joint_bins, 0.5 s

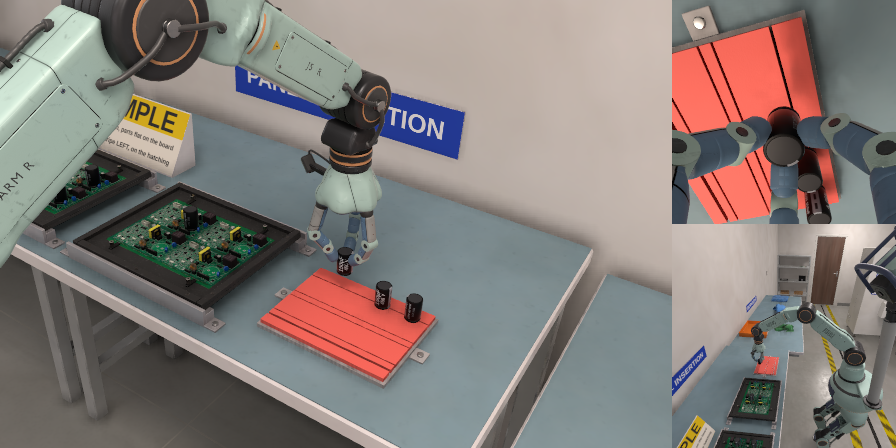R joints 10 41 75 2 56 34, 581 -109 88, 1 0 -100, 71 -71 1, 19, tips 0 -18 146, 15 9 147, -15 9 146. Torso joints 274. Base. Camera -161 -539 682, 72 44 -54, 54 -84 4

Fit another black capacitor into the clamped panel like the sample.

114 118 145 124 123 69 9 128 128 128 128 128 128 128 128 128 128 128 128 128
